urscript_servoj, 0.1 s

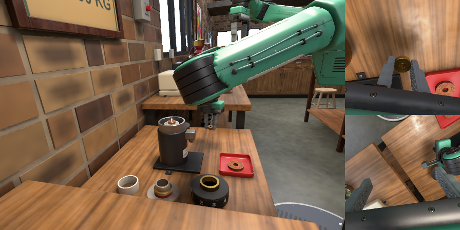R joints 107 17 -79 110 111 -99 96, 424 19 467, 0 0 -100, 0 100 0, 110. L joints 63 46 -87 115 65 -82 163, 479 183 101, 1 -1 -100, -100 -4 -1, 27. Torso joints 696. Camera 119 901 429, 59 -74 -32, -79 -61 -6
servoj([1.8723, 0.2928, -1.3853, 1.9178, 1.9379, -1.7196, 1.6801]) # right
rq_move(0) # right
servoj([1.1045, 0.8013, -1.5261, 2.0096, 1.1431, -1.4332, 2.8424]) # left
rq_move(193) # left
set_torso([0.696])

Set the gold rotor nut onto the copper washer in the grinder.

servoj([1.1554, 0.8545, -1.4663, 2.0442, 1.2280, -1.5008, 2.8616]) # left
rq_move(255) # left
